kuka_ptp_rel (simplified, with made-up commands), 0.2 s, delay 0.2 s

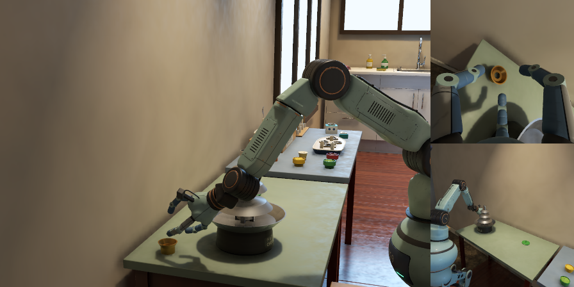R joints -7 40 97 68 -34 34, 660 -47 103, 68 -44 -59, -38 -90 23, 69, tips 0 -43 147, 37 21 147, -37 21 147. Torso joints 187. Base. Camera 616 1388 650, -4 -98 -21, -100 4 0

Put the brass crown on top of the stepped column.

PTP_REL {A1 -1.19, A2 2.40, A3 -2.92, A4 5.28, A5 -3.82, A6 -5.11}
GRIP(69.3)
